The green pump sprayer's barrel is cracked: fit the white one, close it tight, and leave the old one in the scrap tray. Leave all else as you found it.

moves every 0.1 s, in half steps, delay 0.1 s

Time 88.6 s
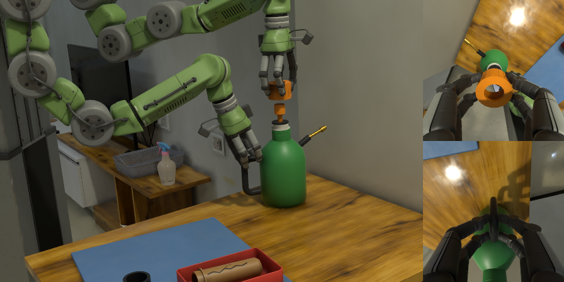C516 R516615596532594510472500596010t519488646i518514646m482514645r482487646e423578571 L537572603500600500451500413038t520528646i518473646m482473646r482529646e470526636

L498498501t498476491i501536484m501537484r501463484
L498502499500500500500i501536484m501537484r501463484
L498518499i501536484m501537484r501463484
L496534499i501536484m501537483r501463484
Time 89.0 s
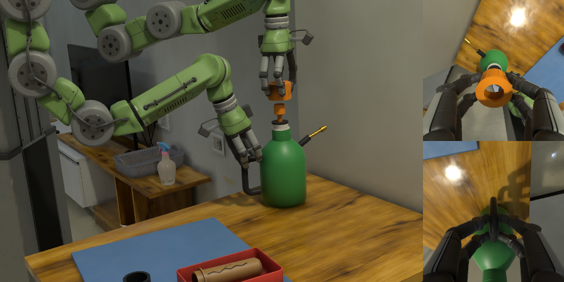C516 R516615596532594510472500596010t519488646i518514646m482514645r482487646e423578571 L537572602500600500451500413038t519528646i518473646m482473646r482529646e469527636

L496544499t499475491i501536484m501537483r501463484
L498542499i501536484m501537483r501463484
L496544501i501536484m501537484r501463484
L496542501i501536484m501537484r501463484
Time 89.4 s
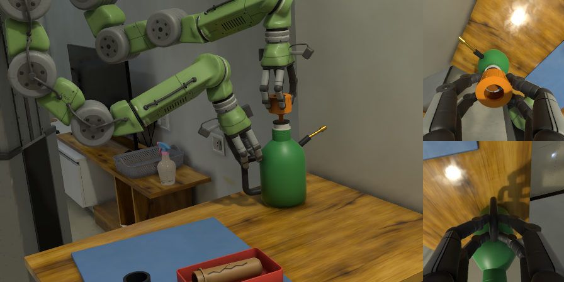C516 R516615596532594510472500596010t519488646i518514646m482514645r482487646e423578571 L537581602500600500451500413038t519528646i518473646m482473646r482529646e469531636

L498540501i501536484m501537484r501463484
L498536501i501536484m501537483r501463484
L498528501i501536484m501537483r501463484
L498520501i501536484m501537483r501463484
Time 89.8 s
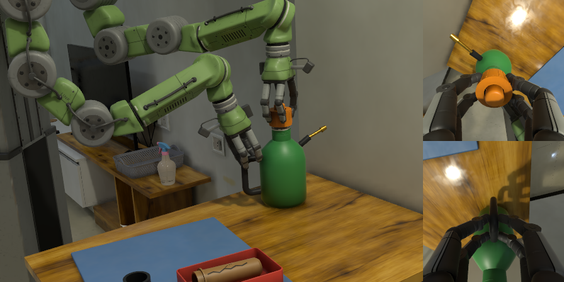C516 R516615596532594510472500596010t519488646i518514646m482514645r482487646e423578571 L537590602500600500451500413038t519528646i518473646m482473646r482529646e468536636

L496516501i501536484m501537484r501463484
L496514501i501536484m501537484r501463484
L498508501i501536484m501537483r501463484
L498504499i501536484m501537483r501463484
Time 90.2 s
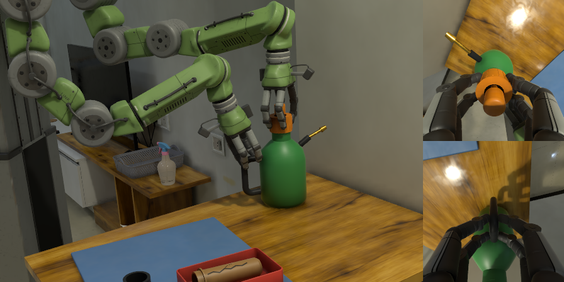C516 R516615596532594510472500596010t519488646i518514646m482514645r482487646e423578571 L537593602500600500451500413039t519528646i518473646m482473646r482528646e468538636

Li501536484m501537484r501463485
Li501536484m501537484r501463485
L496500501500504500500i501536484m501537484r501463485
Re502500499 L498500501500526500500i501537484m501537484r502463485e504512499
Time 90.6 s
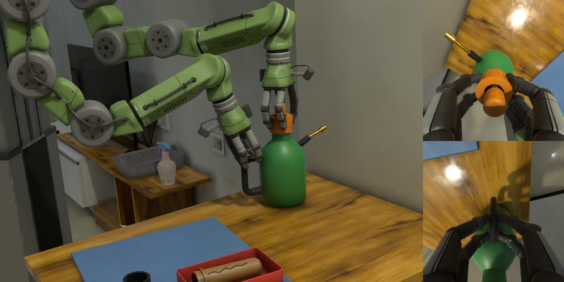C516 R516615596532594510472500596010t519488646i518514646m482514645r482487646e423578571 L537593602500600500451500413039t519528646i518473646m482473646r482528646e468539636

Ri500464478m500467480 L498500501500554500500i502537484m502537483r502463484
L496500499500582500500i502536484m502537484r502463485
L496502499500600500500i502536484m502537483r502463484
L496502501500610500500i502536485m502537484r502463485
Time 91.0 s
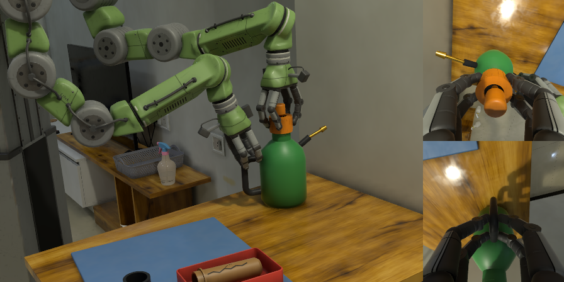C516 R516615596532594510472500596010t519488646i518514646m482514645r482487646e423578571 L537593602500600500419500441039t519528646i518473646m482473646r482528646e468541636

Re504496501 L496500501500612500500i502536484m502537483r502463484e505522496
L496500501500612500500i502536484m502537483r502463484
L496502501500612500500i502537484m502537483r502463484
L498502501502614499500i502536484m502537484r502463485
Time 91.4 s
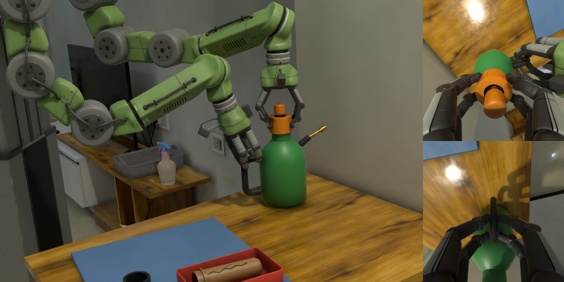C516 R516615596532594510472500596010t519488646i518514646m482514645r482487646e423577571 L537594602500600500401500516039t519528646i518473646m482473646r482528646e469545636

L496502501502612499500i502536485m502537484r502464485
L496502501500612500500i502537484m502537484r502463485
Re504498501 L497502503500612500500i502537484m502537483r502463484e508522498
L499502502500612500500i502537484m502537484r502463485
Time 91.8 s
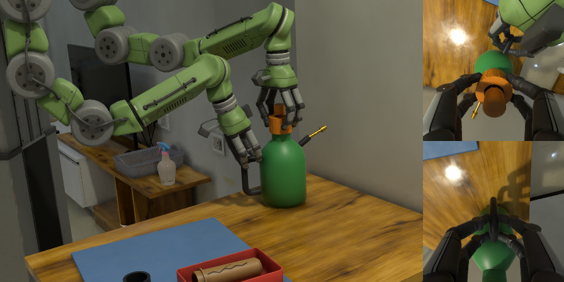C516 R516615596533594510472500596010t519488646i518514646m482514645r482487646e423577571 L537594602500600500443500582038t519528646i518473646m482473646r482528646e469548636

L498502501500612500500i502536484m502537484r502463485
L496502501502612499500i502536484m502537484r502463485
L497502503502612499500i502536484m502537483r502463484
L497502503500614500500i502536485m502537484r502463485
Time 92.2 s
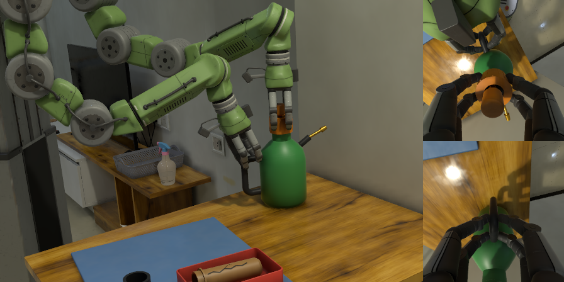C516 R516615596532594510472500596010t519488646i518514646m482514645r482487646e423577571 L537594602501600500518500598038t519528646i518473646m482473646r482528646e470552635

L499502502500612500500i502536485m502537484r502463485
L499502502502612499500i502536484m502537484r502463485
L498502501502612499500i502537484m502537483r502463485
L498502501500612500500i502537485m502537484r502463485
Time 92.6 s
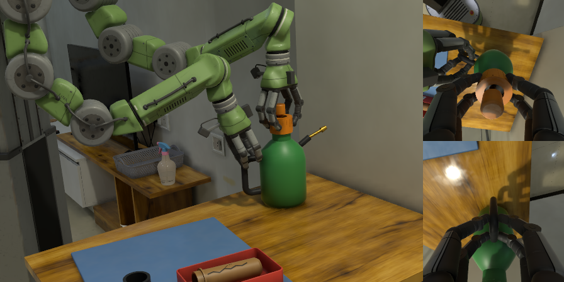C516 R516615596533594510472500596010t519488646i518514646m482514645r482487646e423577571 L537594602500600500583500556039t519528646i518473646m482473646r482528646e471554635

R498498501 L499502502500612500500i502536485m502537484r502463485
L499502502500612500500i502536484m502537484r502463485
L499502502500612500500i502537484m502537484r502463485e502502499
L498502501500612500500i502537484m502537483r502463485
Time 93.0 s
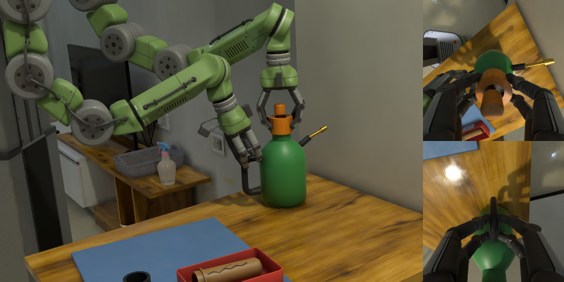C516 R516615596533594510472500596010t519488646i518514646m482513645r482487646e423577571 L537594602500600500598500479039t519528646i518473646m482473646r482528646e472556635

L496502501499610498500i502537484m502537483r502463485e500500500
L496502501499596498500i502536484m502537483r502463485
L496502501500574500500i502536484m502537484r502463485
L498500501500542500500i502536485m502537484r502463485
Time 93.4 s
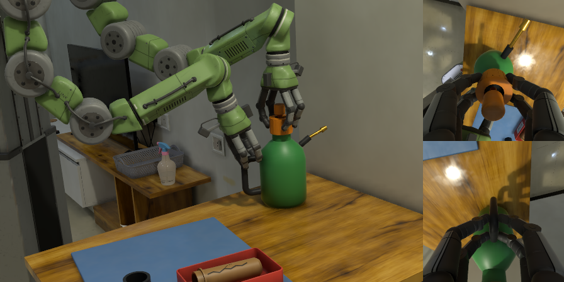C516 R516615596532594510472500596010t519488646i518514646m482513645r482487646e423576571 L537594602500600500560500420039t519528646i518473646m482473646r482528646e471556635

Li502536485m502537484r502463485
Li502536484m502537483r502463485
Li502536484m502537484r502463485
Lt499481494i502528490m502529489r502472490
Lt500493499i501510498m501510498r501490498
Lt500501500i500500501m500499500r500500501
Lt500501500i500499500m500499500r500501500
Lt500502500i500499500m500499500r500501500
Lt500502500i500499500m500499500r500502500
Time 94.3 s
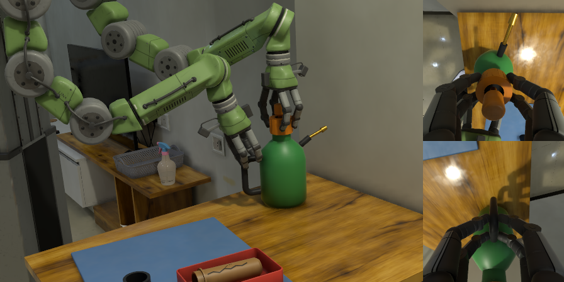C516 R516615596533594510472500596010t519488646i518514646m482513645r482487646e423576571 L537594602500600500550500413043t519530646i518471647m482471646r482530647e472556635

Lt499505500i500495500m500494500r500505500
Lt499506500i500493500m500493500r500505500
Lt499504500i500493500
Lt500501500i500497500m500497500
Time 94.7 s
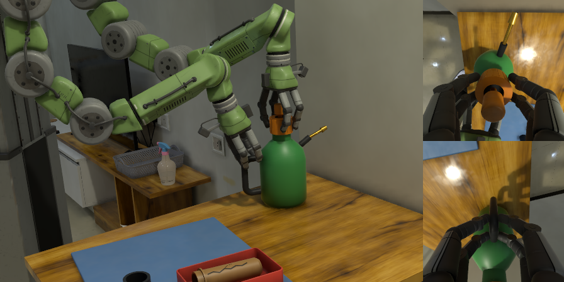C516 R516615596532594510472500596010t519488646i518514646m482514645r482487646e423576571 L537595602500600500550500413051t519534646i518467646m482467646r482534646e472556635

L496498501500494500500
L496498501500464500500
L498498501500430500500
L498498501500404500500
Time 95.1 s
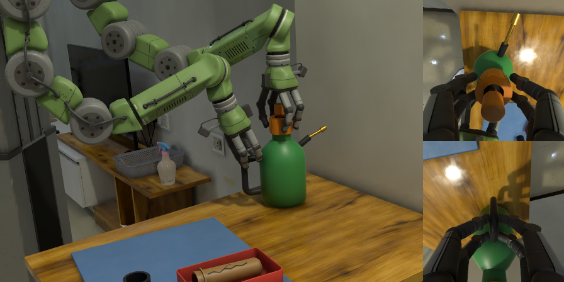C516 R516615596532594510472500596010t519488646i518514646m482514645r482487646e423576571 L537595602500600500558500418056t519536646i518464646m482464646r482536646e471556635

L498498501500392500500
L496498501500386500500
L496498501500386500500
L496498501500386500500
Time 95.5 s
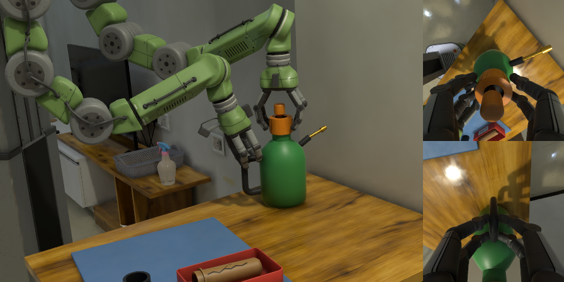C516 R516615596532594510472500596010t519488646i518514646m482514645r482487646e423576571 L537594602500600500598500478056t519536646i518464646m482464646r482536646e471554635

L498498501500386500500
L498498501500386500500
L498498501500384500500
L498500501500386500500
